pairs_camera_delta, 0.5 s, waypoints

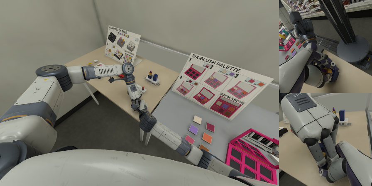R -39 88 663, -64 12 76, 51 -68 53, 12, tips 15 28 124, 15 66 125, 7 45 62, -10 43 56, -22 42 51. L -41 61 631, 1 61 79, -43 -71 56, 13, tips 17 -33 124, 23 -60 125, 6 -63 125, -10 -40 60, -21 -39 54. Base. Head 9 52. Camera 593, 0 -62 -79

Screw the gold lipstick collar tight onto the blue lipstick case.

R: position x=+0 y=+0 z=+1 rotation rx=-0.1 ry=+0.0 rz=-0.1 grip=-12 thumb thumb_x=+0 thumb_y=+14 thumb_z=-4 index index_x=+2 index_y=-14 index_z=-4 middle middle_x=+0 middle_y=+0 middle_z=+0 ring ring_x=+0 ring_y=+0 ring_z=+0 little little_x=+1 little_y=-1 little_z=+1 | L: position x=+1 y=+1 z=-1 rotation rx=-0.1 ry=+17.1 rz=+23.0 grip=+2 thumb thumb_x=+0 thumb_y=+3 thumb_z=+0 index index_x=+0 index_y=-3 index_z=+0 middle middle_x=+0 middle_y=-3 middle_z=+0 ring ring_x=+0 ring_y=+0 ring_z=+0 little little_x=+0 little_y=+0 little_z=+0 | base forward=+0 left=+0 turn_left=+0.0
